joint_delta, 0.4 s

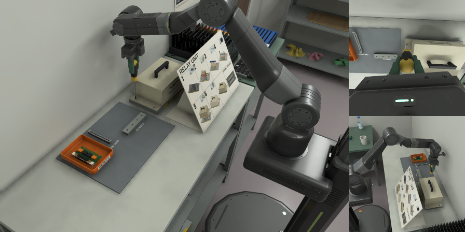R joints -7 57 48 0 76 0, 732 21 198, -1 0 -100, 13 -99 0, 31. Torso joints 527. Base. Camera 74 901 934, 34 -66 -68, -87 -50 5

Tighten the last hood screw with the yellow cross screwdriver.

R499499501497499010490 B500500500
